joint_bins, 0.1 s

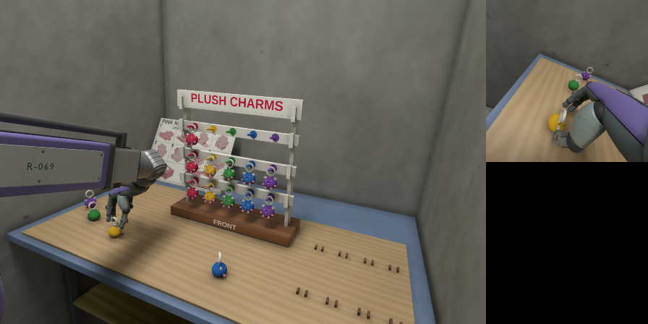R joints -10 73 76 41 -74 -77, 538 211 60, -22 4 -97, 19 98 0, 47, tips 15 17 122, 24 78 123, 6 79 123, -9 31 78, -18 32 70. Torso joints 695. Base. Camera 16 -500 515, 84 46 -30, 49 -87 4

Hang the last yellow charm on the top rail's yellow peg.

128 127 128 128 129 127 128 128 128 128 128 128 128 128 128 128 128 128 128 128 128 128 128 128 128 128
